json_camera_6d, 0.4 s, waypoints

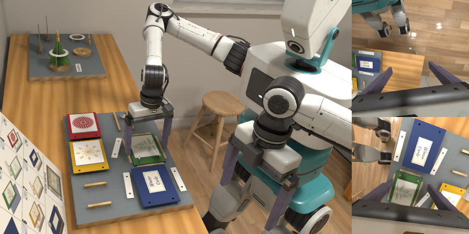R -96 96 1126, -12 83 55, -87 17 -45, 120. L 153 179 733, -13 83 55, 56 52 -65, 128. Base. Camera 792, 12 -83 -55
{"right": {"position": [-0.096, 0.096, 1.126], "rotation": [0.468, 0.537, -0.702, -0.875, 0.170, -0.454], "gripper": 0.120}, "left": {"position": [0.153, 0.179, 0.733], "rotation": [0.817, -0.228, 0.530, 0.563, 0.515, -0.646], "gripper": 0.128}, "base": [0.000, 0.000, 0.000]}

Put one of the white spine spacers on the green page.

{"right": {"position": [-0.119, 0.132, 1.065], "rotation": [0.932, 0.288, -0.221, -0.341, 0.488, -0.803], "gripper": 0.120}, "left": {"position": [0.153, 0.179, 0.733], "rotation": [0.817, -0.228, 0.530, 0.563, 0.516, -0.646], "gripper": 0.128}, "base": [0.000, 0.000, 0.000]}
